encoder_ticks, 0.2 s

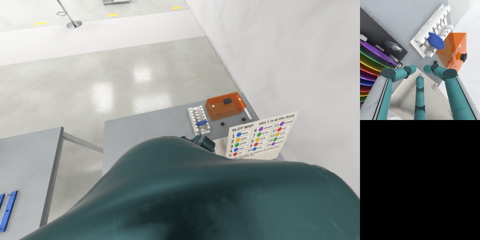R joints 55 -14 121 18 -107 17, 290 -217 960, 44 -44 -78, 15 -82 55, 21, tips 0 -19 152, 16 9 153, -16 9 152. Torso joints 845. Base. Camera 91 -17 1720, 44 -13 -89, -28 -96 0
2676,1885,3421,2257,833,2245,21,0,-19,152,16,9,153,-16,9,152,845,0,0,2048

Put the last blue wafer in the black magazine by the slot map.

2581,1934,3390,2101,813,2096,20,0,-18,152,16,9,152,-16,10,152,845,0,0,2048
